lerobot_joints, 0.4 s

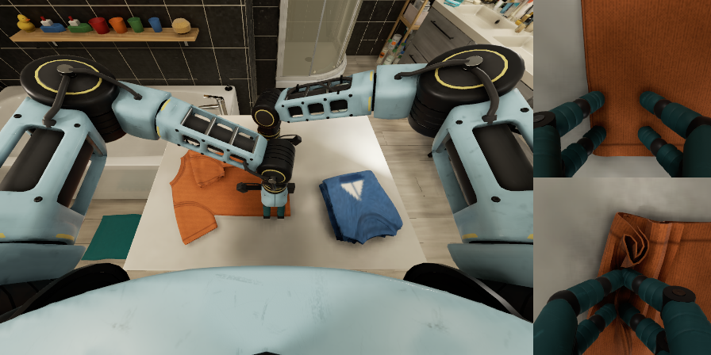R joints 100 11 -116 87 102 -67 -110, 458 -7 22, 0 0 -100, -100 -2 0, 0, tips 18 -4 131, 19 5 132, -19 3 132, -19 -12 131. L joints 97 11 -111 114 -92 69 102, 314 -19 16, 0 0 -100, 100 0 0, 30, tips 19 23 131, 19 -23 131, -19 -23 131, -19 23 131. Torso joints 674. Base. Head 0 60. Camera 119 0 517, 50 0 -87, 0 -100 0
{"right_j1.pos": 100.1, "right_j2.pos": 11.2, "right_j3.pos": -116.1, "right_j4.pos": 87.4, "right_j5.pos": 102.0, "right_j6.pos": -66.9, "right_j7.pos": -109.6, "right_grip.pos": 0, "right_thumb_x.pos": 17.9, "right_thumb_y.pos": -4.1, "right_thumb_z.pos": 130.5, "right_index_x.pos": 18.6, "right_index_y.pos": 4.7, "right_index_z.pos": 132.3, "right_middle_x.pos": -18.6, "right_middle_y.pos": 3.5, "right_middle_z.pos": 132.1, "right_ring_x.pos": -18.6, "right_ring_y.pos": -12.1, "right_ring_z.pos": 131.4, "left_j1.pos": 97.0, "left_j2.pos": 11.5, "left_j3.pos": -111.0, "left_j4.pos": 114.3, "left_j5.pos": -91.7, "left_j6.pos": 69.5, "left_j7.pos": 102.0, "left_grip.pos": 27, "left_thumb_x.pos": 18.8, "left_thumb_y.pos": 22.9, "left_thumb_z.pos": 131.3, "left_index_x.pos": 18.6, "left_index_y.pos": -23.2, "left_index_z.pos": 131.3, "left_middle_x.pos": -18.6, "left_middle_y.pos": -23.2, "left_middle_z.pos": 131.2, "left_ring_x.pos": -18.6, "left_ring_y.pos": 23.3, "left_ring_z.pos": 131.2, "t1.pos": 674.0, "forward.pos": 0.0, "left.pos": 0.0, "turn_left.pos": 0.0, "pan.pos": 0.0, "tilt.pos": 60.0}

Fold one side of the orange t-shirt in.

{"right_j1.pos": 98.9, "right_j2.pos": 10.7, "right_j3.pos": -115.5, "right_j4.pos": 84.4, "right_j5.pos": 101.8, "right_j6.pos": -67.4, "right_j7.pos": -115.8, "right_grip.pos": 0, "right_thumb_x.pos": 18.1, "right_thumb_y.pos": 24.0, "right_thumb_z.pos": 110.8, "right_index_x.pos": 18.6, "right_index_y.pos": -37.7, "right_index_z.pos": 94.8, "right_middle_x.pos": -18.6, "right_middle_y.pos": -38.4, "right_middle_z.pos": 95.1, "right_ring_x.pos": -18.6, "right_ring_y.pos": 31.0, "right_ring_z.pos": 99.5, "left_j1.pos": 96.7, "left_j2.pos": 11.4, "left_j3.pos": -111.1, "left_j4.pos": 114.0, "left_j5.pos": -91.6, "left_j6.pos": 69.4, "left_j7.pos": 101.7, "left_grip.pos": 27, "left_thumb_x.pos": 19.1, "left_thumb_y.pos": 23.0, "left_thumb_z.pos": 131.3, "left_index_x.pos": 18.6, "left_index_y.pos": -23.6, "left_index_z.pos": 131.3, "left_middle_x.pos": -18.6, "left_middle_y.pos": -23.1, "left_middle_z.pos": 131.5, "left_ring_x.pos": -18.6, "left_ring_y.pos": 24.7, "left_ring_z.pos": 131.3, "t1.pos": 673.8, "forward.pos": 0.2, "left.pos": 0.1, "turn_left.pos": 0.0, "pan.pos": 0.0, "tilt.pos": 60.0}
